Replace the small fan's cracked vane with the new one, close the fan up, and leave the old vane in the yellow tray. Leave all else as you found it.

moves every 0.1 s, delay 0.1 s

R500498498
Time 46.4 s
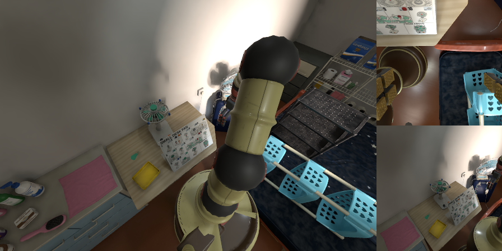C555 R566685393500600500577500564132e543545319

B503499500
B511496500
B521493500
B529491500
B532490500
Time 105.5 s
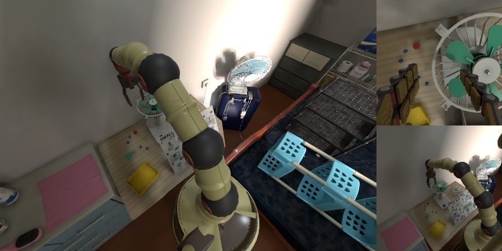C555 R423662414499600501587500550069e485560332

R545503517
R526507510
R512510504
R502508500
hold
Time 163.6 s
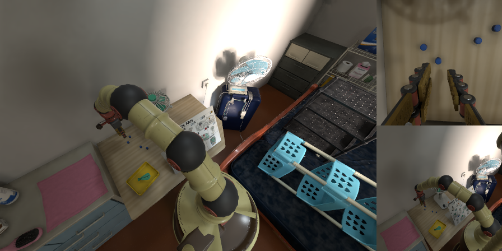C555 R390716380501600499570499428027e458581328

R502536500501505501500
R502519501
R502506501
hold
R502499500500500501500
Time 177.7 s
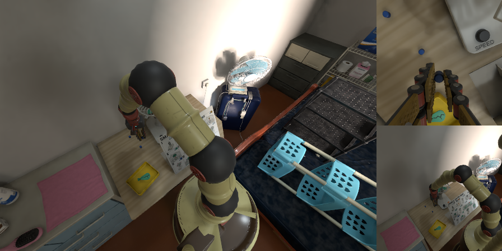C555 R428698370500600501598500520014e483555317

R508434518500492499500
R510438524500493499500
R513452532500493499500
R516468538500494500500
R515487537500495500500
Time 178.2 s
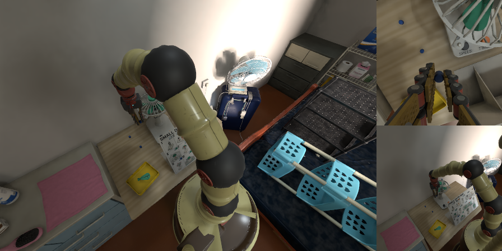C555 R431668380500600501595500533014e493545313

R512500530500496500500
R507510516
R504512505
R502508499
R501501499
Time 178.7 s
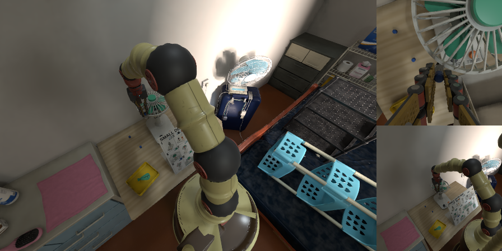C555 R436668392500600500593500538013e493548318

hold
hold
hold
R501501500
R501503500
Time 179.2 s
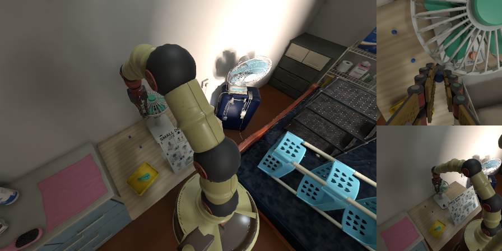C555 R435669392500600500593500538013e493548319

R501504500
R501503500
R501502500
R501502499
R501502499
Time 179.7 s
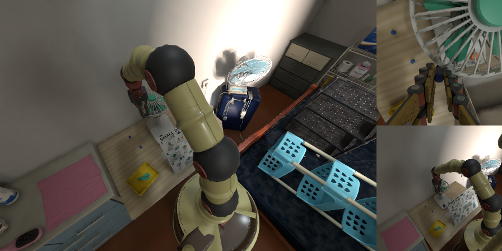C555 R435671392500600500593500538013e493549320

R502503499
R502503500
R502503500
R501503500
R501503499
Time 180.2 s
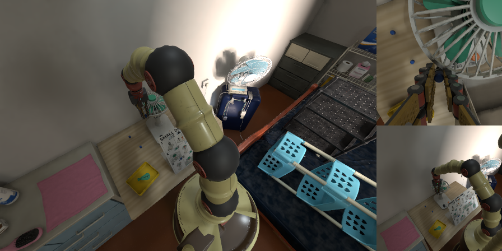C555 R435673392500600500593500538013e492550320

R502504499
R502505499500499500511
R502504499
R502500500
R502498500
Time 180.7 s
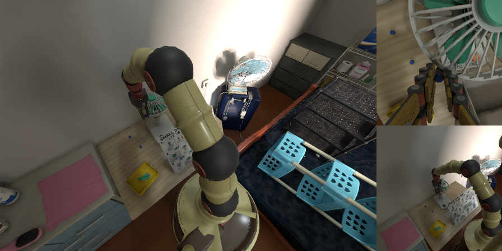C555 R435674393500600501592500539013e492550321

hold
R502497499
hold
hold
hold
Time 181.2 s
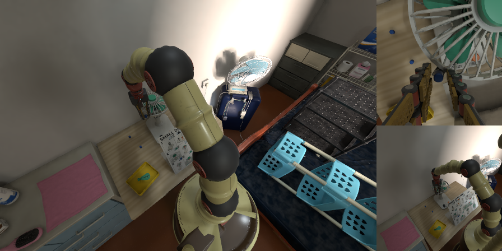C555 R435674392500600500592500539025e492550320

hold
R501490500500500500503
R500482500
R493480500
R483485499500498500500
R465492500500496500500
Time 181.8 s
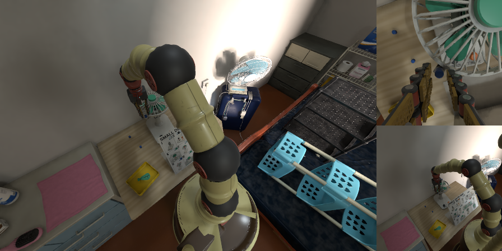C555 R434669392500600500592500539025e492549319

R449499501500495500500
R439511500500494500500
R438522500500493500500
R446537500500493501500
R455549500500493501500
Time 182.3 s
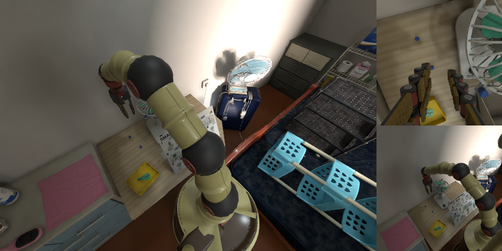C555 R409672393501600500588499547028e478559324

R467558500500493501500
R476564500501492502500
R485567501501492502500
R490568500501493502500
R494565500500494501500
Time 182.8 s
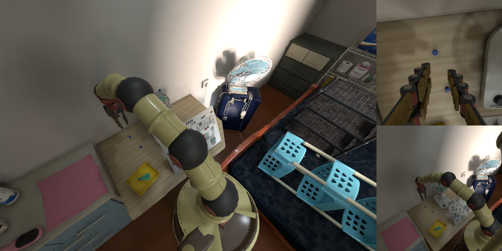C555 R392702392501600500581499558028e462579332

R498559500500494501500
R500544501
R502528500501498502500
R502511501
R503502500501499501500
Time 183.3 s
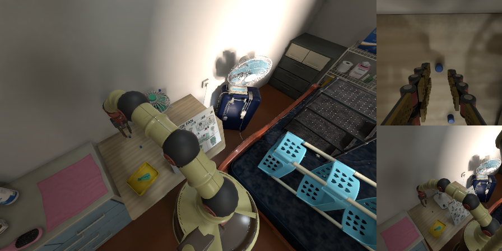C555 R390728392501600499577500564028e456596336

hold
hold
R501507500
R501515500
R501519499
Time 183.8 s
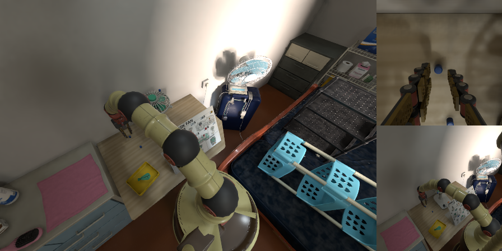C555 R390730393500600500576500565028e455597337

R501516500500500500472
R502510499
R502504500
hold
R501498500
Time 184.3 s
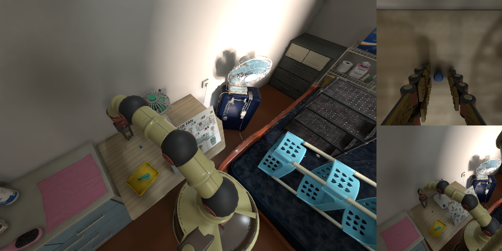C555 R391738392500600500576500565025e454602338

hold
hold
hold
hold
R502490499
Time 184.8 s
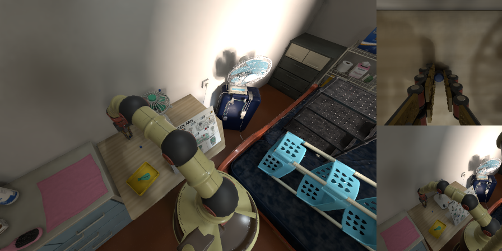C555 R390738392500600500576500565014e454602338

R502479499
R501461500501500501500
R502449500501501501500
R502438502501501501500
R504435503
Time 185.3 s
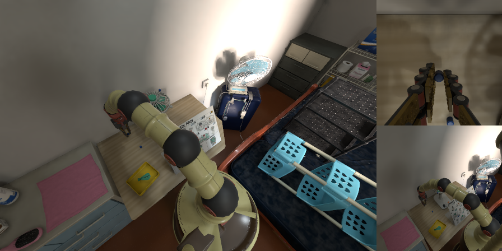C555 R390725392499600501576500565013e457592335

R505433505500500501500
R507433507501500501500
R509433511
R512435515501501500500
R516439522501501500500
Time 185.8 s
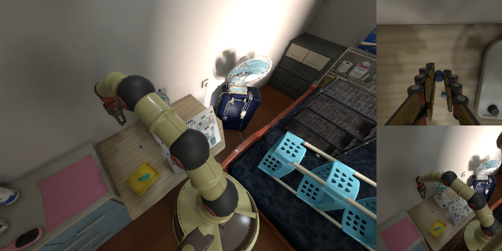C555 R392692396497600504577500564013e465574330

R521442529501501501500
R527452537
R531463544501500501500
R533479547
R532491546502501501500
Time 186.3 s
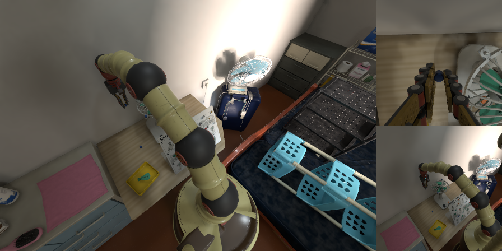C555 R403666412495600505577500564013e475566333

R527501536
R519505525
R510508512
R504511504
R501508499
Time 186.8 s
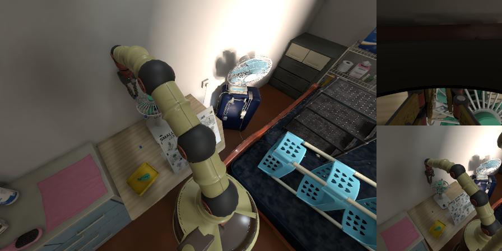C555 R414667428495600506578500563013e479570341

hold
hold
hold
hold
hold
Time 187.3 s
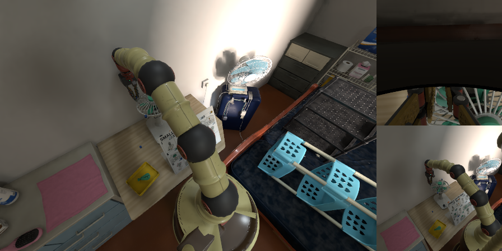C555 R414669428495600507578500563013e479571341

hold
hold
R501498498
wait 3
R501500500
R500502501
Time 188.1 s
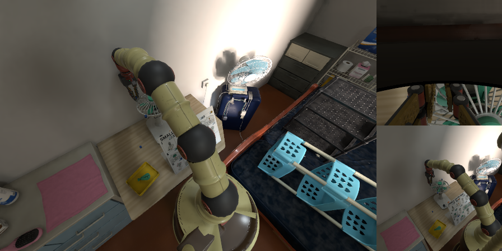C555 R414669428495600507578500563013e479570341

R500503502
R500503501
R501502500
R501502499
R502502499
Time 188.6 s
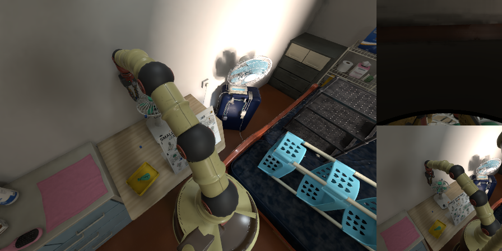C555 R413671428495600506578500563013e478572342

R501503499
R501503500
R501503500
R502502499
R502502499
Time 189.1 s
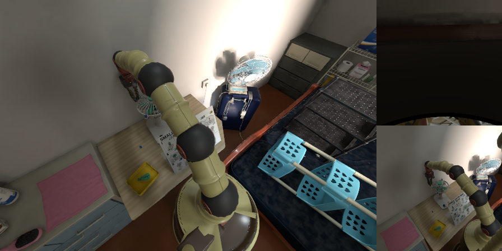C555 R413673428495600506578500563013e478573342

R501503499
R501505499
R501506499500500500511
R502504499
R502501500
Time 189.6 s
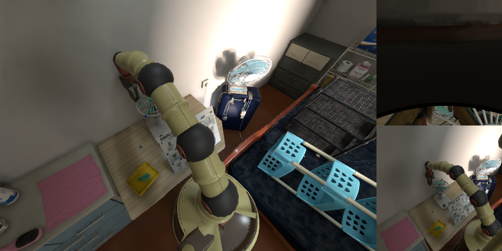C555 R413674429494600507578500563013e477573343

R502499500
R502498499
R502497499
hold
hold
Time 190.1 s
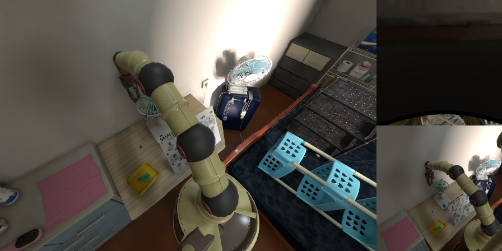C555 R413674428495600507578500563025e478573342

R501498499
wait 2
R501489499500500500503
R502480498500499500500
R502474490500496500500
R503477477500493500500
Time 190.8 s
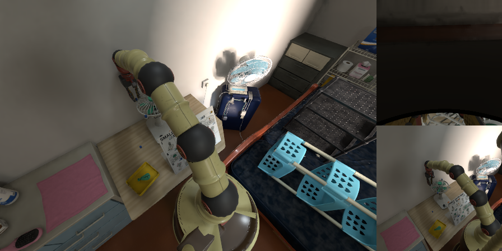C555 R413670428495600507577500563025e478571341

R502483459499489499500
R503492444499485499500
R503503435499483499500
R503511434499482499500
R503523438498482498500
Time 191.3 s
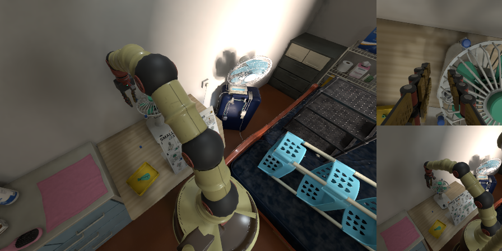C555 R414665407494600505563499578028e483558328

R503534444498482498500
R503546452498482498500
R503553460498483498500
R503559469498483498500
R503562477499482499500
